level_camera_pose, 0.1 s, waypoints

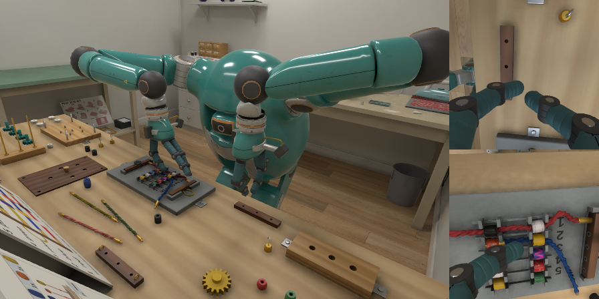R -153 390 708, 11 99 -9, 78 -14 -60, 85, tips 0 -9 143, 12 82 143, -12 103 128. L 66 340 540, 4 100 6, -61 7 -79, 48, tips 0 9 145, 12 -9 146, -12 -103 128. Base. Camera 434, 2 42 91, 100 -4 0
R462598427511599491578486440085t500500500i500500500m500500500 L517585385504600506439507421048t500500500i500500500m500500500 B500500500

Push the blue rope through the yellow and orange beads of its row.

R463599426510599492579487440084t500500501
